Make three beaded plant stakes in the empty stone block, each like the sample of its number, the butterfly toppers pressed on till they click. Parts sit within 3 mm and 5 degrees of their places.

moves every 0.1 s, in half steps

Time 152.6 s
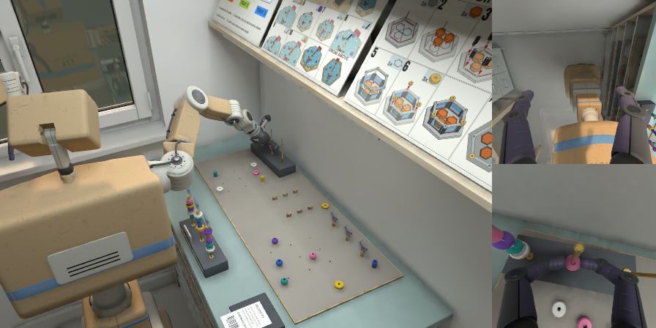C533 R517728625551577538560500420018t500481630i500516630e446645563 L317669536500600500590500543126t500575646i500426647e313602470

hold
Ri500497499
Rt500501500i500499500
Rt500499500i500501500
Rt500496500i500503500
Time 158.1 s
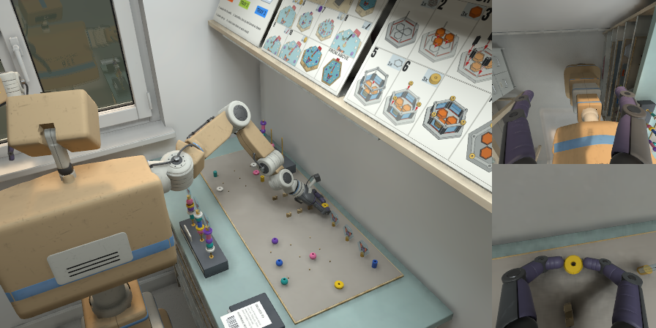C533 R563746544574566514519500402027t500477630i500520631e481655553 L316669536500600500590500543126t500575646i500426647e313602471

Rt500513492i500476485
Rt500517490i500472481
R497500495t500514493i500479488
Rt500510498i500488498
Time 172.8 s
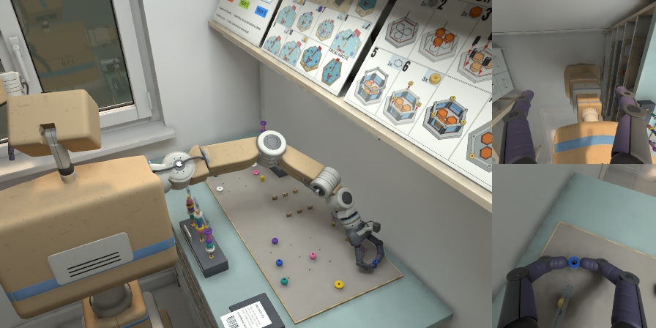C533 R589745470546577455430500429017t500482630i500516630e509667520 L317669536500600500590500543126t500575646i500426647e313602471

R498502498t500509495i500487493
Rt500508496i500489495
Rt500508496i500489495
Rt500508497
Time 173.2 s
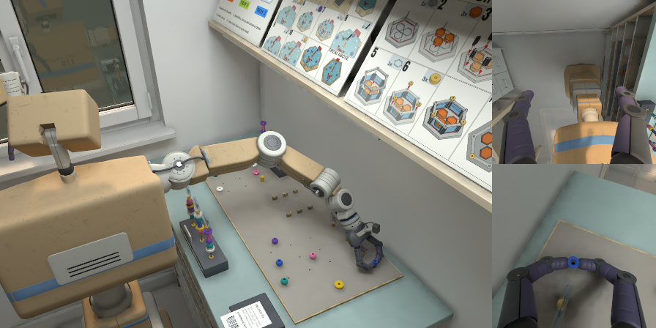C533 R589746470546577455430500429010t500485629i500512628e509667520 L317669536500600500590500543126t500575646i500426647e313602471

Ri500488495
Rt500509496
R500496498
R500478498
R499458496500498500500t500507497i500489495
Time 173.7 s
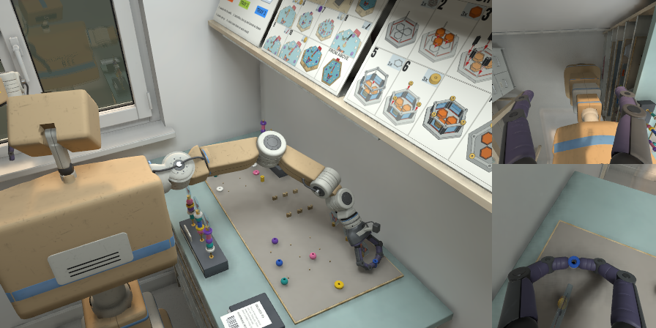C533 R589745470546577455430500429010t500486629i500513629e509666520 L317669536500600500590500543126t500575646i500426647e313602471

R496438497500494500500t500505497i500490495
R498422498500490500500t500505498i500491496
R499410496500488500500t500504498i500493496
R498404498502486500500i500494497
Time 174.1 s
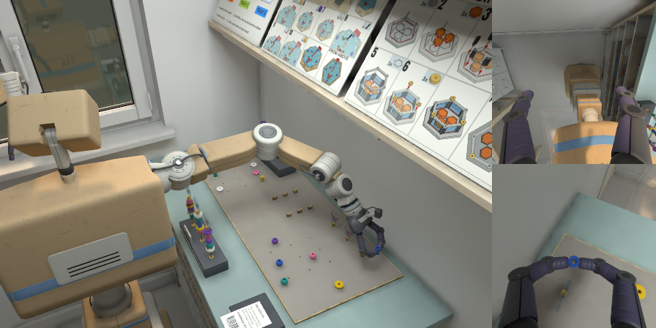C533 R589731470548576457434500425010t500486629i500513629e507661524 L317669536500600500590500543126t500575646i500426647e313602471

R495398503502482500500t500503498
R490398512500480500500
R477402530500476500500
R465416551500474502500
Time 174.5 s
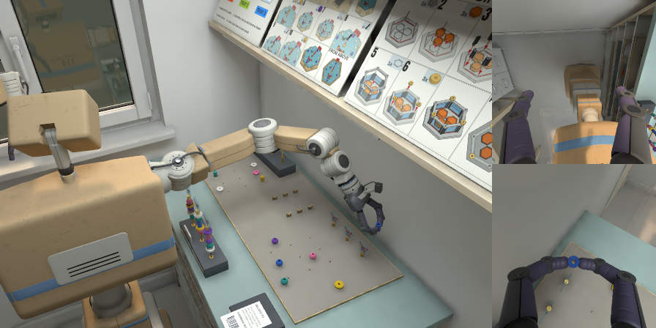C533 R587707474555576466447500415011t500485630i500513629e505658528 L317669536500600500590500543126t500575646i500426647e313602471

R456438568500476502500
R450462577502478500500t500505498i500492497e451468559
R447480584502478500500
R444492588500480502500
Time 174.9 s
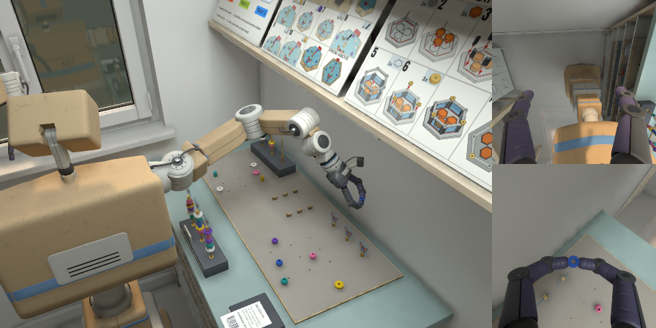C533 R577698492561576477463501407010t500485630i500512630e495651541 L317669536500600500590500543126t500575646i500426647e313603471

R443498586500482502500i500493497
R443498586500482502500t500504498i500495497
R442498588500482502500t500503499
R444498588500482502500i500496498
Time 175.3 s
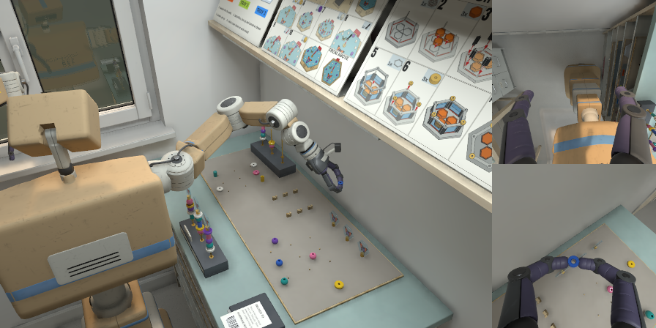C533 R565697512563576485477500403011t500485630i500512630e479650554 L317669536500600500590500543126t500575646i500426647e313602471

R444498588502482502500
R444498588502482500500
R445496586500482500500
R442498588500482502500e421496521
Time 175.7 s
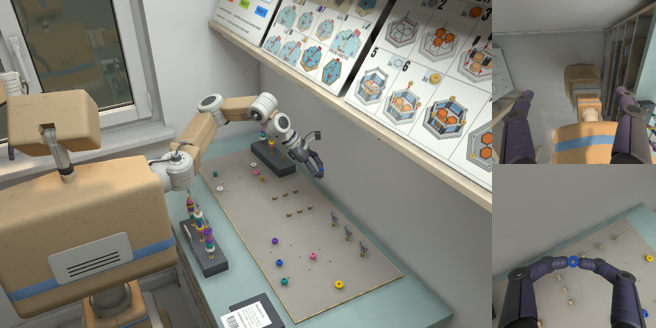C533 R554698529564576493489500401011t500485630i500513630e463652561 L317669536500600500590500543126t500575646i500426647e313602471

R444498588502482502500e418488516
R444496588502482500500e423496511
R445494586500482500500
R445496586500480500500
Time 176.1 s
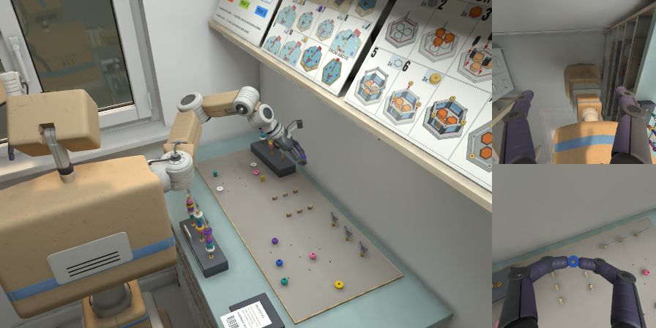C533 R542698550564576502502500400011t500485630i500513630e445651564 L317669536500600500590500543126t500575646i500426647e313602471

R445498586500480500500
R444498588502482500500
R444496588502482500500
R444496588500480502500
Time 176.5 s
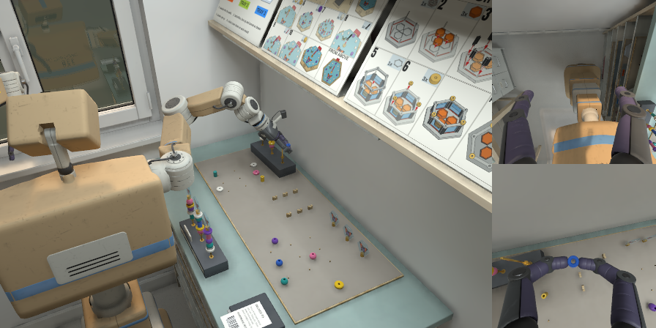C533 R529698573564576512518500402011t500485630i500513630e432654564 L317669536500600500590500543126t500575646i500426647e313602470

R445496586500480502500
R445496586502482500500
R442496588502482500500
R445496586502482500500
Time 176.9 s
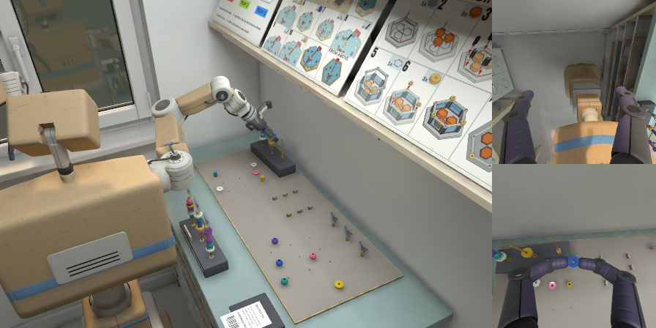C533 R516698593561577520532500405011t500485630i500513630e424654563 L317669536500600500590500543126t500575646i500426647e313602470

R445498586502480500500
R446500588502478500500
R463508575502478500500
R484516558502476500500
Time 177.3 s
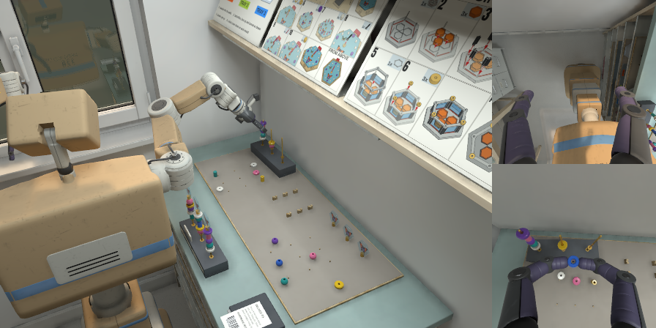C533 R506699612557577529546500411011t500485630i500513630e422654562 L316669536500600500590500543126t500575646i500426647e313602470

R509512542502476500500
R526504527502478500500
R524498514500484500500
R515494507500490500500
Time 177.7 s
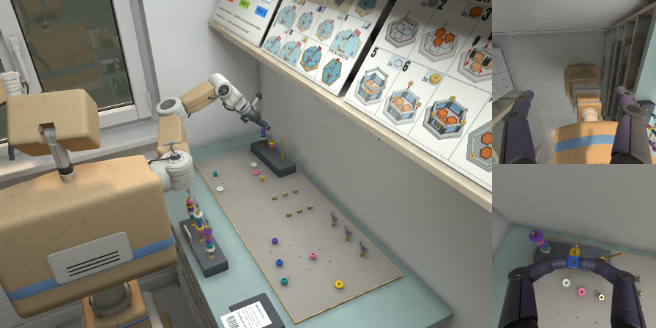C533 R509701620552577537558500418011t500485630i500513630e429654564 L317669536500600500590500543126t500575646i500426647e313602470

hold
R500496498
hold
hold
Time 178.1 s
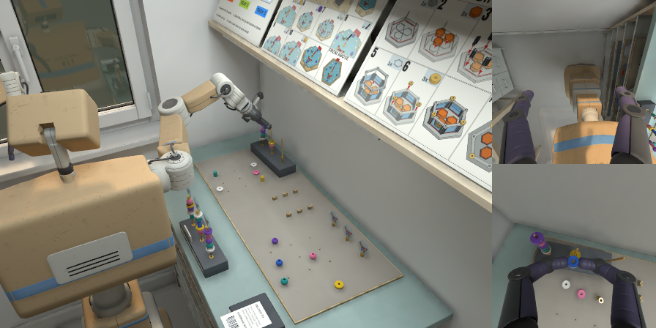C533 R510701621551577539560500420011t500485630i500513630e430654564 L317669536500600500590500543126t500575646i500426647e313602470

hold
hold
R514496502
R527498509
R531502509
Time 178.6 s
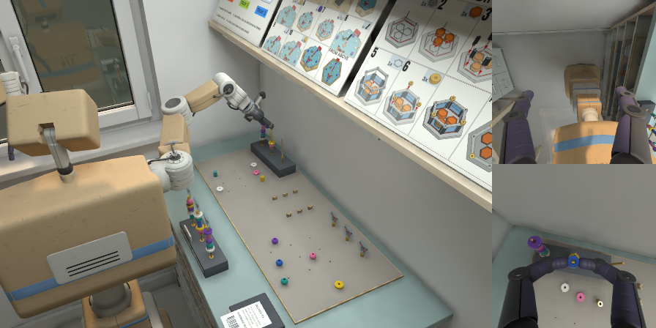C533 R513701622551577538560500420011t500485630i500513630e434654564 L317669536500600500590500543126t500575646i500426647e313602470

R525504506
R514506502
R502510498
R498516498
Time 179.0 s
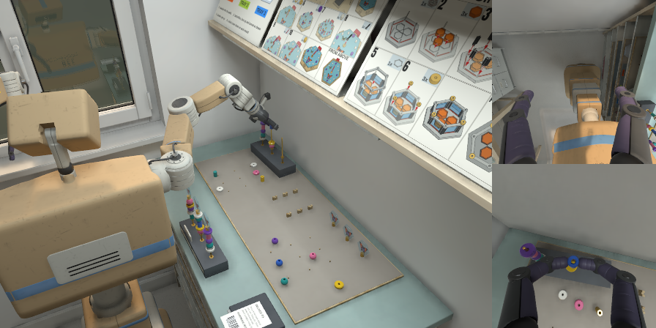C533 R517704623551577538560500420011t500485630i500513630e438655565 L317669536500600500590500543126t500575646i500426647e313602470

R498522498
R500536498
R500548498
R498548498
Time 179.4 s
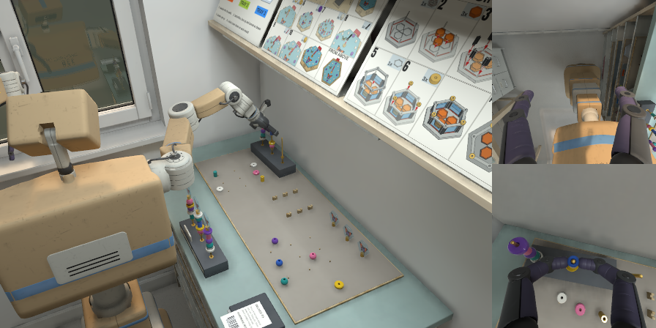C533 R517712624551577538560500420011t500485630i500513630e437660565 L317669536500600500590500543126t500575646i500426647e313602470

R498540498
R498528498
R499516496
hold
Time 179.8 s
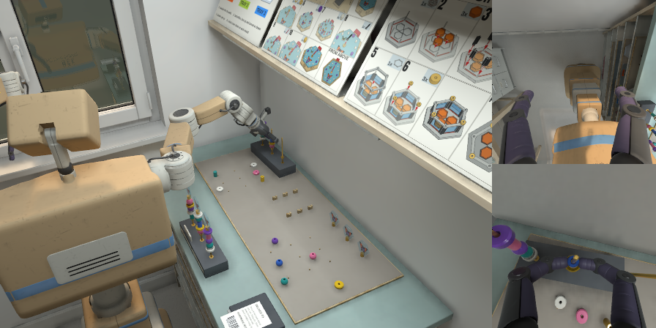C533 R517719624551577538560500420011t500485630i500513630e437665565 L317669536500600500590500543126t500575646i500426647e313602470

R498498498
hold
hold
Rt500502499i500497499
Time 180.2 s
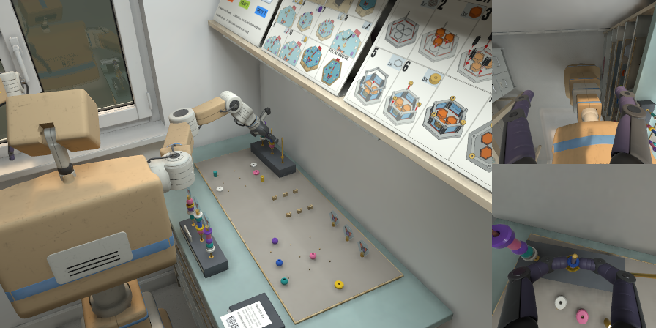C533 R517720624551577539560500420011t500485630i500513630e437665565 L317669536500600500590500543126t500575646i500426647e313602470

Rt500501500i500499500
R499498496t500499500i500501500
Rt500497500i500503500
Rt500494500i500505500
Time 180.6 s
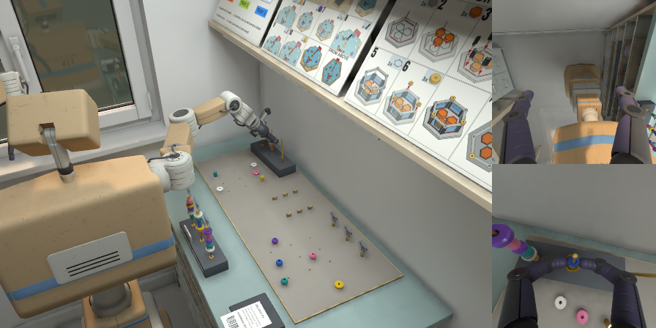C533 R517720624551577538560500420014t500483630i500514630e437665565 L317669536500600500590500543126t500575646i500426647e313602470

Rt500484501i500517500
Rt500487501i500515500
hold
R497494495i500504500
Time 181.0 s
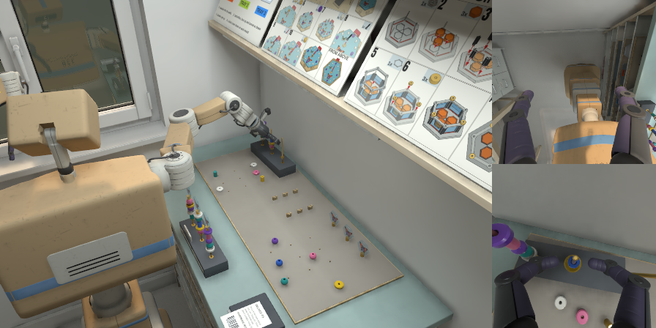C533 R517720624551577539560500420043t500469631i500529630e437665565 L317669536500600500590500543126t500575646i500426647e313602470

R484486485
R470474473t500501499
R465472454500506498500
R467476433500514500500
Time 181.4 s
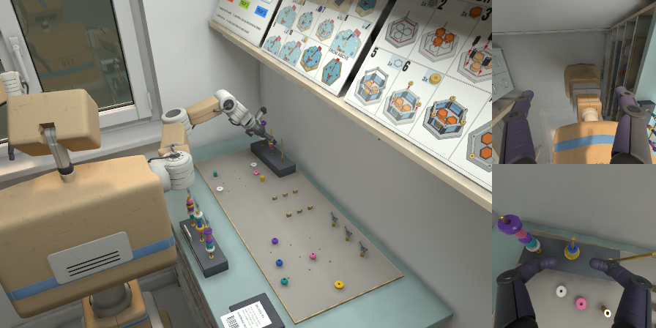C533 R512716619552576538559500419044t500469631i500530630e429665564 L317669536500600500590500543126t500575646i500426647e313602470

R480486415500524500500
R492496403500532500500
R501504397498538500500
R506508395498540500500
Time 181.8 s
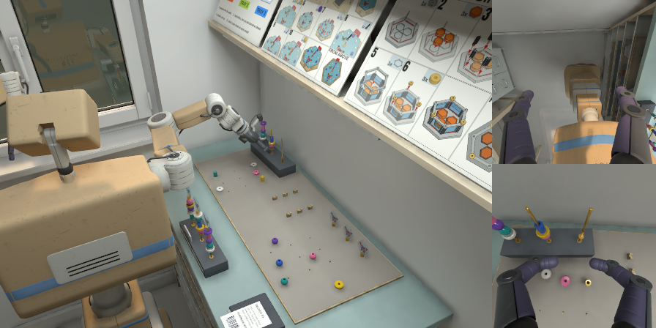C533 R509716599559576527540501409044t500470630i500530630e418667562 L317669536500600500590500543126t500575646i500426647e313602470

R507508398498540500500
R508508396498540502500
R508510396498540502500
R508510396500540500500
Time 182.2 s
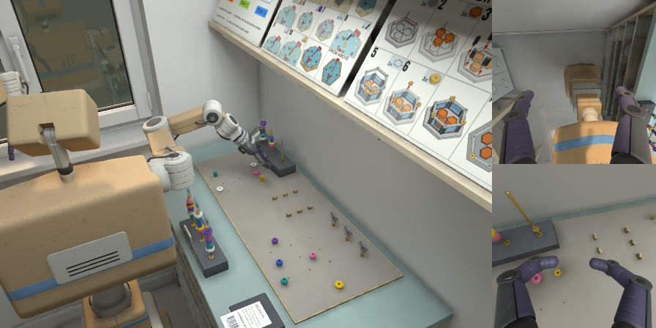C533 R511718577564577509513501401044t500470630i500530630e415670560 L317669536500600500590500543126t500575646i500426647e313602470

R508508396500540500500
R508508396498538500500
R507508398498538500500
R507508398498540500500
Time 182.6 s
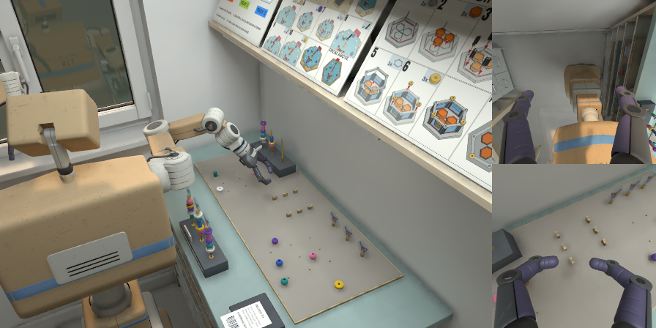C533 R512721554564577491484501401044t500470630i500530630e415673560 L317669536500600500590500543126t500575646i500426647e313602471

R508508396498540500500
R507508398498538500500
R507508400500538502500
R506510395500540502500e547504512
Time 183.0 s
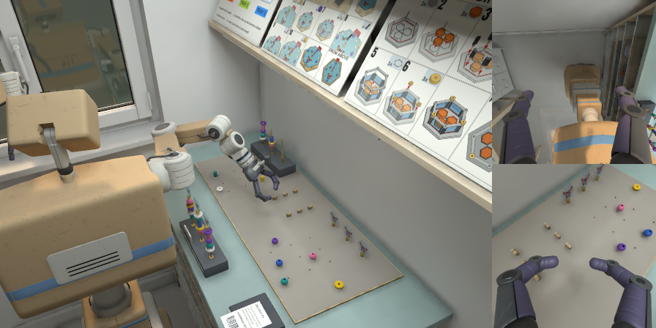C533 R514723532558577472456500410044t500470630i500530630e422676562 L317669536500600500590500543126t500575646i500426647e313602471

R507508398500540500500e547504512
R507508400498538500500
R505508397500538500500
R507508398500538500500
